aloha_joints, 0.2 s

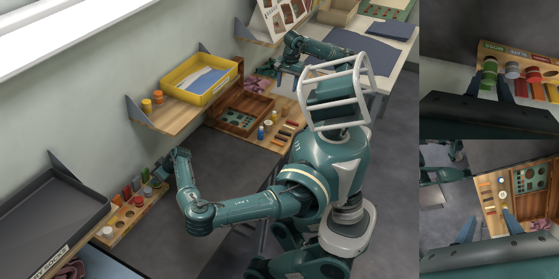R joints 134 69 -94 117 -57 116 -35, 311 -304 1082, 0 -1 -100, 100 -1 0, 58. L joints 95 53 -99 101 63 -63 57, 586 256 877, 58 1 -82, 0 100 1, 32. Torso joints 286. Base. Camera -134 1045 1958, 40 -65 -65, -85 -52 0
[1.661, 0.920, -1.734, 1.769, 1.094, -1.095, 0.996, 0.29, 2.346, 1.203, -1.635, 2.037, -0.994, 2.017, -0.608, 0.53, 0.286, 0.000, 0.000, 0.000]

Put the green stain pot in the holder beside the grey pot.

[1.652, 0.917, -1.734, 1.763, 1.097, -1.086, 0.989, 0.20, 2.346, 1.203, -1.635, 2.037, -0.994, 2.017, -0.608, 0.53, 0.286, 0.000, 0.000, 0.000]
